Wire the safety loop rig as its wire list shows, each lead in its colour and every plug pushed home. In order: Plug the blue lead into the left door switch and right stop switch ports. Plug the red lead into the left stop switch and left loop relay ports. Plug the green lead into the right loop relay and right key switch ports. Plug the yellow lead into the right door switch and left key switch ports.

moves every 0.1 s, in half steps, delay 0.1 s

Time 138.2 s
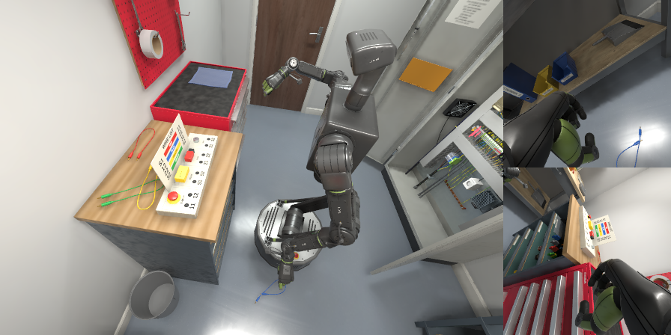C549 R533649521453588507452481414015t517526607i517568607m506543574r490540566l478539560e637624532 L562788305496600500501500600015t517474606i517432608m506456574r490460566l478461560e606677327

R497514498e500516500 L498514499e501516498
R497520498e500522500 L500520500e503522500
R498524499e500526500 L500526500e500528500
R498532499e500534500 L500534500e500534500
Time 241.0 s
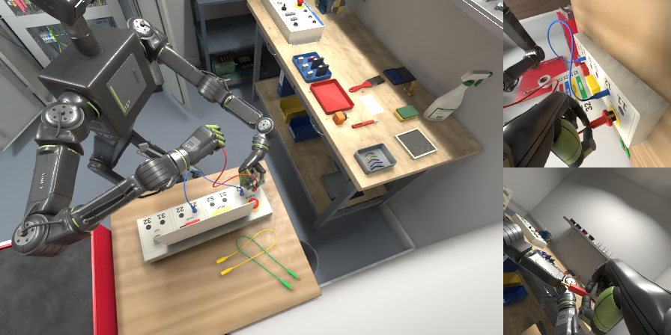C559 R478652360552576538543438565000t517535606i519554607m507544567r490542560l478540554e381648291 L510696346534541415592503539000t518464606i519447608m507455563r490457556l478458551e463675445

R458568511447472481500
R457566509448474483500
R462560509452476482500
R468552508460478485500
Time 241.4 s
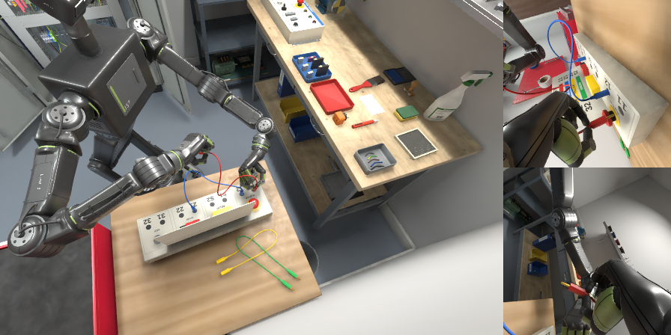C559 R470667361558579518519465592000t517535606i519554607m507544567r490542560l478540554e378649291 L510696346534541415592503539000t518464606i519447608m507455563r490457556l478458551e463675445

R474540507469484489500e496494500
R482524505480490492500
R491510505489494497500
R494504506
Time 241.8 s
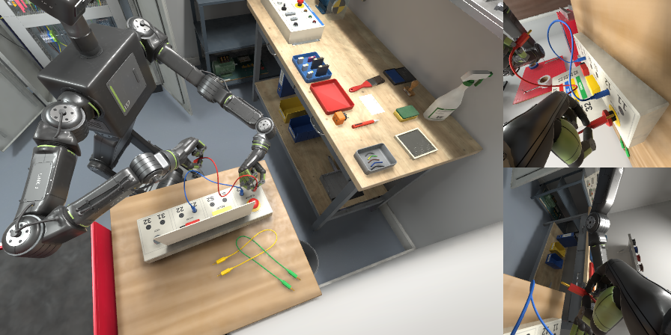C559 R465676362564577507505487599000t517535606i519554607m507544567r490542560l478540554e376649290 L510696346534541415592503539000t518464606i519447608m507455563r490457556l478458551e463674445

R497500504
R499498503
hold
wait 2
L497496504
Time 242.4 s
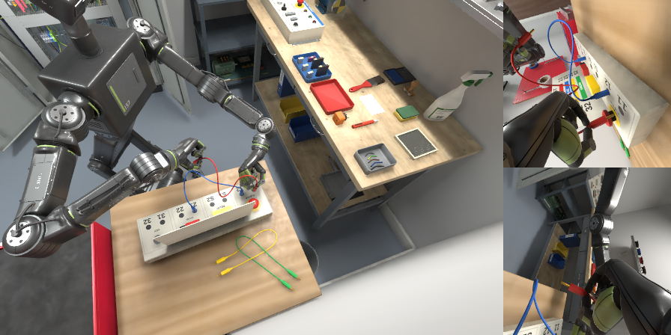C559 R464677362563577507504488599000t517535606i519554607m507544567r490542560l478540554e376649290 L510696346534541415592503539000t518464606i519447608m507455563r490457556l478458551e463674445

R497498504499500498500
hold
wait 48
L497498511
L497502515
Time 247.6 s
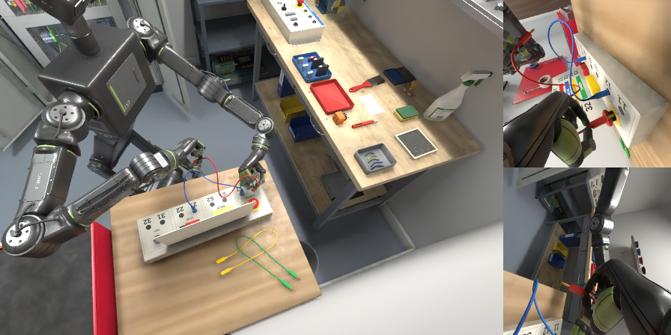C559 R464677362564577506504489599000t517535606i519554607m507544567r490542560l478540554e376649290 L510696346534541415592503539000t518464606i519447608m507455563r490457556l478458551e463674445

L498504517e507502517
L497502515e507498517
L497502511e505498509
L497506506e503496501
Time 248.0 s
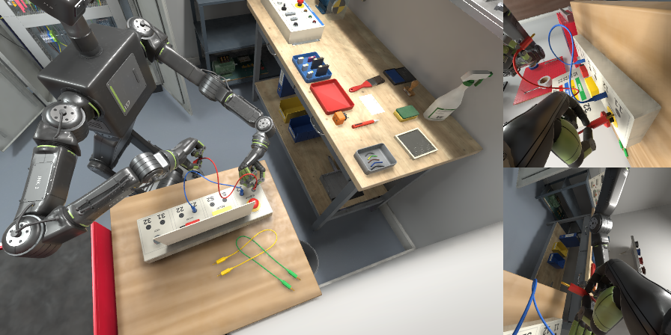C559 R464677362564577506504489599000t517535606i519554607m507544567r490542560l478540554e376649290 L510697349534541415592503539000t518464606i519447608m507455563r490457556l478458551e464676449

L497506504e505494497
L499504503e504494498
L497504506e502498504
R499496503 L494500510e502502508
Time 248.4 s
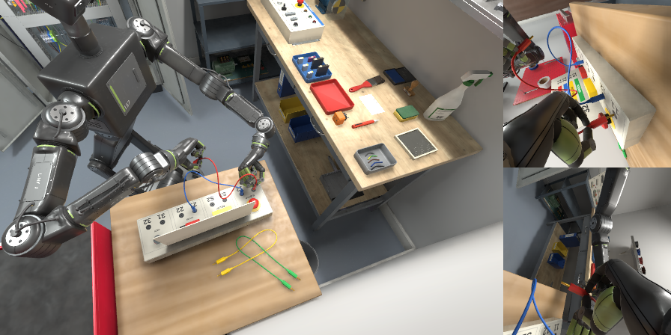C559 R464677362564577506504489599000t517535606i519554607m507544567r490542560l478540554e376649290 L509699349534541415592503538000t518464606i519447608m507455563r490457556l478458551e465675450

L495500512e501502511
L494502510e503500510
L495504507
L498506505
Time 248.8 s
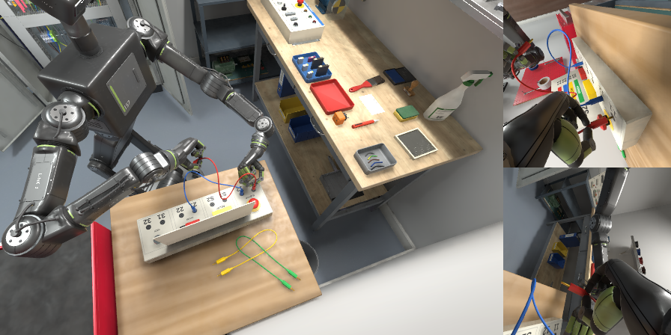C559 R464677362564577506504489599000t517535606i519554607m507544567r490542560l478540554e376649290 L509700350534541415592503539000t517464606i519447608m507455563r490457556l478458551e465676453

hold
L496502502
Lt501494498i501506497
hold
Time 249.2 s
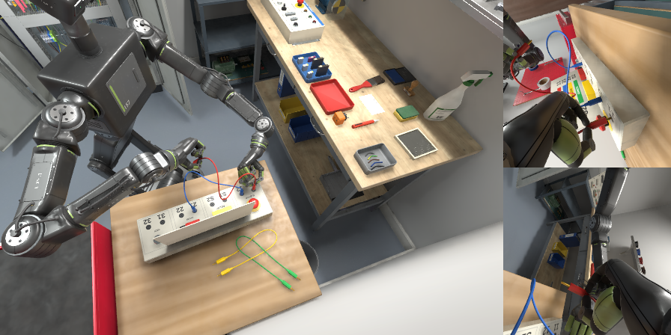C559 R464677362564577506504489599000t517535606i519554607m507544567r490542560l478540554e376649290 L509700351534541415592503538000t517464606i519447608m507455563r490457556l478458551e465676453

Lt502493497i502507496r500500501
L497504504t502488494i502512493m500500501l501500501
L496508505t503486492i503514490
L495512507
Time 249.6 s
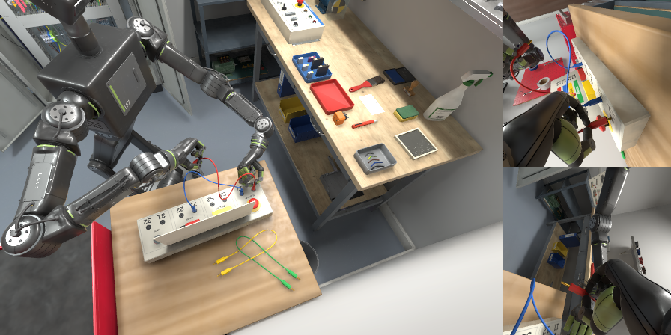C559 R464677362564577506504489599000t517535606i519554607m507544567r490542560l478540554e376649290 L508701351534541415592503538000t517464606i520446609m507455563r490457556l478458551e465676453

L498516508t502485492i502515490m500500499
L497522506r499499499l500500499
L495526507
L495534507
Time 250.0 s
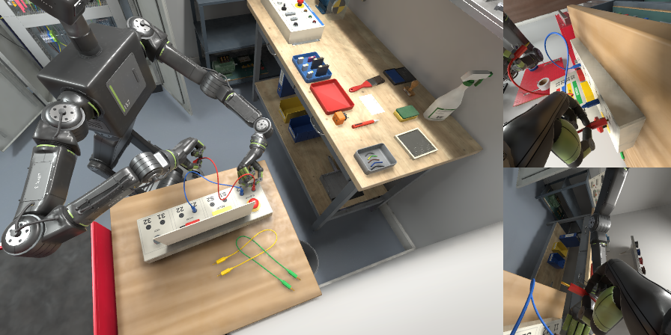C559 R464677362564577506504489599000t517535606i519554607m507544567r490542560l478540554e376649290 L508702351534540415592503538000t516464606i519446609m507455563r490457557l479458551e465677453

L496542509
L495540507
L496542509
hold
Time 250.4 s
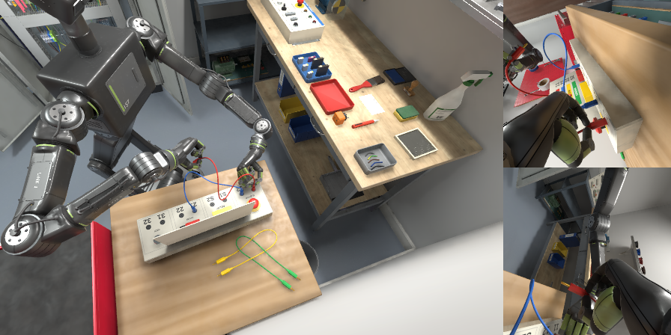C559 R464677362564577506504489599000t517535606i519554607m507544567r490542560l478540554e376649290 L508703351534539414592503538000t516464607i519447609m507455563r490457556l478458551e464678452

hold
L495532507
L497522506
L497512506
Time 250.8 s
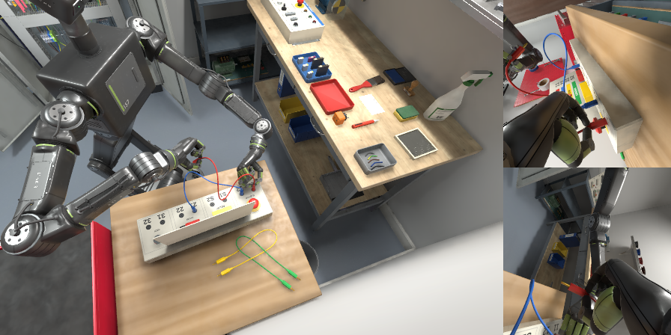C559 R464677362564577506504489599000t517535606i519554607m507544567r490542560l478540554e376649290 L508703351534539415592503538000t516464607i519447609m507455563r490457556l478458551e464678452

L497504504
L497502504
hold
hold
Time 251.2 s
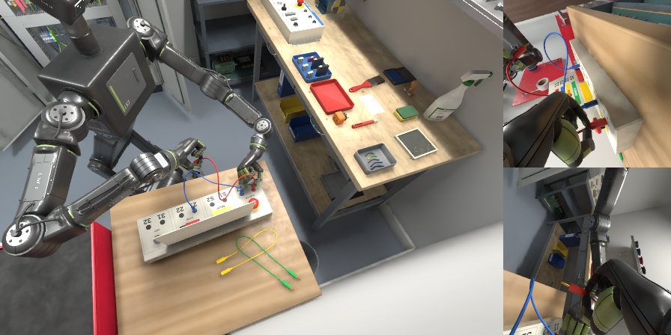C559 R464677362564577506504489599000t517535606i519554607m507544567r490542560l478540554e376649290 L508703351534541415592503538000t516464607i519447609m507455563r490457556l478458551e464678453

L497498504
L497494504t502490494i502508493m500500502r500501502l500501501
Lt502501498i500495497m500501507r500502506l501501503
L496492505t501509501i498486499m500500508l501502507
L493492513t501511501i498485499m499499507l500501505
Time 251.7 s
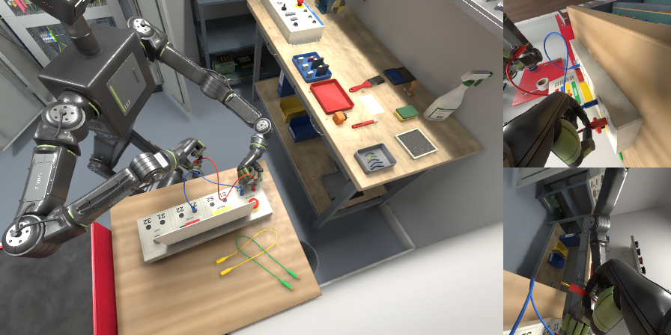C559 R464677362564577506504489599000t517535606i519554607m507544567r490542560l478540554e376649290 L508703351534541415592503538000t517464606i519446608m507456565r490458558l478459552e464678453

L491492521t499510502i498489501m500500502r500500502l500501503
L488488529t500504499m500501504r500500502l500500502
L488482536t500501499i500500501e507508546
L486476542r500500502e507506551
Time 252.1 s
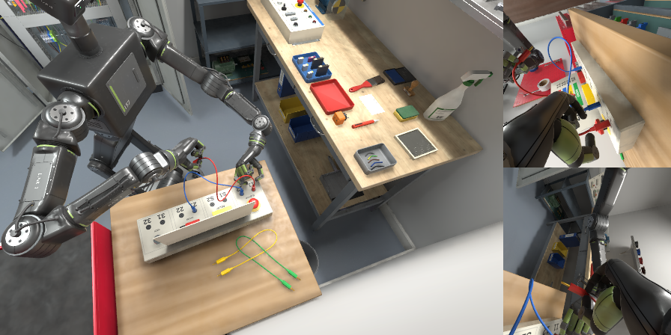C559 R464677362564577506504489599000t517535606i519554607m507544567r490542560l478540554e376649290 L507701355534541415592503539016t517475607i517431608m506456572r490459563l478461557e465680458

L485472540i500501500r500500502l501500501e504504546
L488478524e502502524
Lr500501501l500500501e501500506
hold
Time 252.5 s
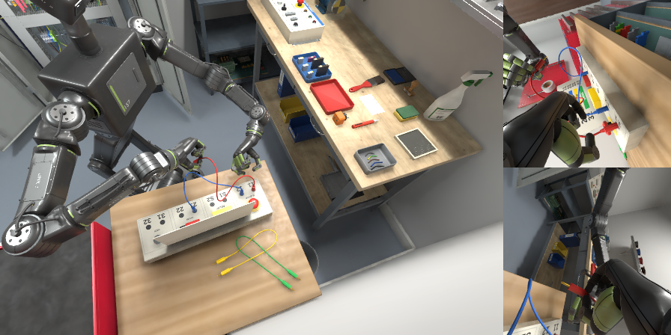C559 R464677362564577506504489599000t517535606i519554607m507544567r490542560l478540554e376649290 L504697362534541415592503539015t518475606i517432608m506457574r490459565l479460559e466681468

Lr500501501
hold
hold
R501490502499504498500 L497488511
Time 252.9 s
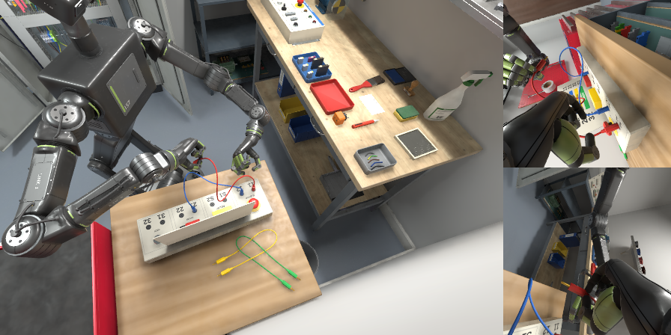C559 R464677362564577506504489599000t517535606i519554607m507544567r490542560l478540554e376649290 L504697361534541415592503538015t518475606i517432608m506457574r490460566l478460559e466681468

R505482497496510497500 L495478516
R510468490494518492500 L491466525499498503500
R517456484492526489500 L488458533500494509500
R523446474488536486500 L487458548504488516500
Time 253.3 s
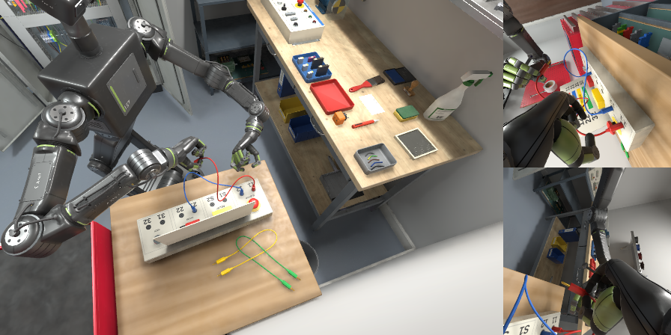C559 R466674360566575500511491599000t517535606i519554607m507544567r490542560l478540554e376648290 L503693364534541416592504539015t518475606i517432608m506457574r490460566l478460559e467680471

R532444467487542484500 L487462557506482524500e504488563
R541450458486546482500 L487478561509474534500e501488570
R549464451485550481500t500502499 L491490564511470542500e496490568
R549488451484552479500i501497499m500500499r500500499 L493502563511468546500e492490566
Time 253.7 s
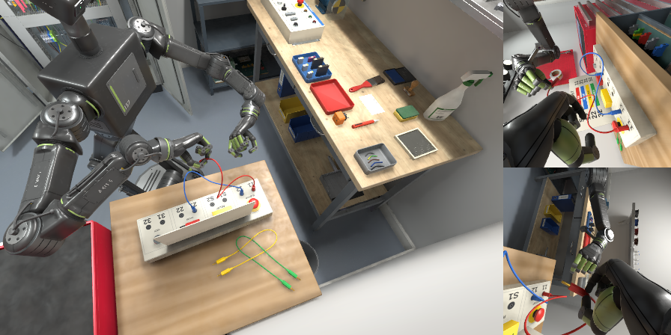C559 R473662351570566473539497592000t517535606i519554607m507544567r490542560l478540554e380646291 L500686376537551423584517552015t518475606i517432608m506457574r490460566l478460559e467678485

R544516456484550479500t501503498i501496498m500500498r500501498l500501499 L494504562512466548500
R536542465485548481500t501504498m500500497l500501498 L493506563513464550500
R525560475486544482500r500501498 L493506563513464550500
R515578485488536486500i500496498m500501498r500501498l500501498 L494506562512464548500
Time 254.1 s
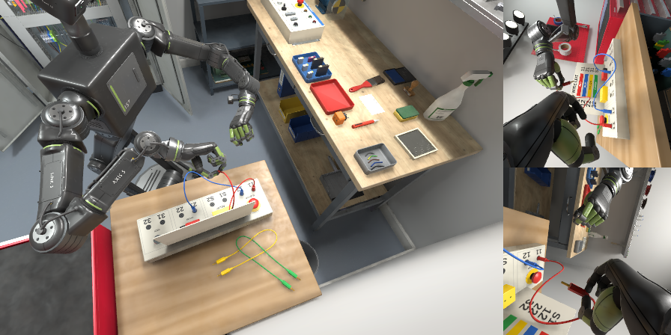C559 R483664340562551441569498572000t518535606i520553607m507544566r490542558l478541553e390651293 L499688389534571438558536573015t518475606i517432608m506457574r490460566l478460559e465675500

R509592491492528489500t500505498i500495498m500501498 L495506564512464548500
R504596491494520492500 L494508562512466548500
R502590490495512496500t500504499i500496499 L495508559514468547500
R501576493t500502499i500498499m500500501r500499501l501499501e493530508 L497506549513472541500e491472534
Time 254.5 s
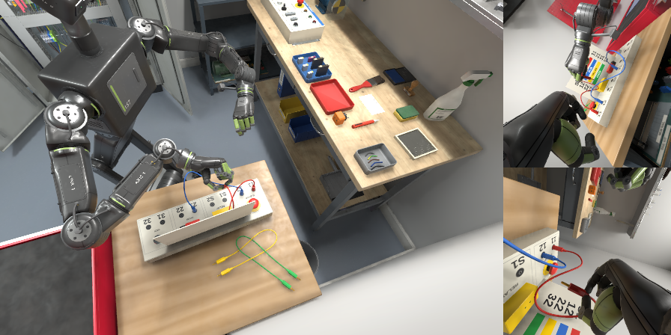C559 R485682336552542425583495555000t517535606i519553607m507545563r490543556l478542551e395665298 L497690403520586453521543588015t518475606i517432608m506457574r490460566l478460559e462670512

R501558493m500499503r500499502l501499502 L497504540508476532500e492476527
R500538496 L496502527505484522500
R499524498m499499503r500499502l500499502 L498502517505490513500
R498512501t501503499 L498500508
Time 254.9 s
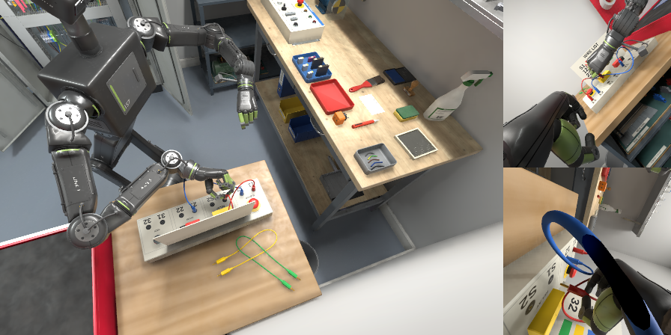C559 R486696335551540424584495554000t517534607i519553608m507544565r490542558l479541553e394670299 L496692413506592461495539592015t518475606i517432608m506457574r490460566l478460559e460665518

L499498503501498502500
L498498501
hold
hold
